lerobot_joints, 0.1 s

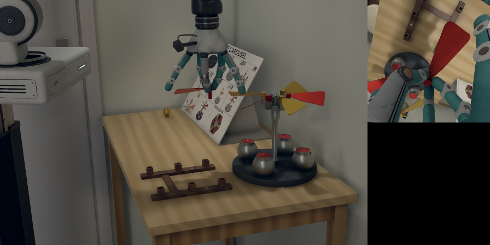R joints -16 19 117 0 44 -70, 507 125 1031, 1 0 -100, 7 100 0, 11, tips 0 -12 147, 98 -32 141, 7 10 146, -9 14 146, -89 -29 145. Torso joints 758. Base. Camera 655 -1158 1357, -16 94 -31, 99 16 -3
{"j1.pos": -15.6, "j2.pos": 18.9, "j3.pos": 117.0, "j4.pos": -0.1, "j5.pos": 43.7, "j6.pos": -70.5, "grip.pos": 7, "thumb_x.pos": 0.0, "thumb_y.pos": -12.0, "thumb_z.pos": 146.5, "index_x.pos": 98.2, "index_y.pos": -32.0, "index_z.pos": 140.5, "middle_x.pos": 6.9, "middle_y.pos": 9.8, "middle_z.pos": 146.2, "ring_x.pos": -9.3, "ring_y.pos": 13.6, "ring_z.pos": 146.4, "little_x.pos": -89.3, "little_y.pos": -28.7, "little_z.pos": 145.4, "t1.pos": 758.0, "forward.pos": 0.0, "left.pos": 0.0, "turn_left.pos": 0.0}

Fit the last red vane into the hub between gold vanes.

{"j1.pos": -16.2, "j2.pos": 22.0, "j3.pos": 108.4, "j4.pos": 0.3, "j5.pos": 49.5, "j6.pos": -48.7, "grip.pos": 0, "thumb_x.pos": 0.0, "thumb_y.pos": -1.1, "thumb_z.pos": 140.8, "index_x.pos": 92.2, "index_y.pos": -30.0, "index_z.pos": 143.5, "middle_x.pos": 1.1, "middle_y.pos": 1.9, "middle_z.pos": 140.4, "ring_x.pos": -3.6, "ring_y.pos": 4.8, "ring_z.pos": 141.4, "little_x.pos": -89.2, "little_y.pos": -28.6, "little_z.pos": 145.4, "t1.pos": 758.0, "forward.pos": 0.0, "left.pos": 0.0, "turn_left.pos": 0.0}
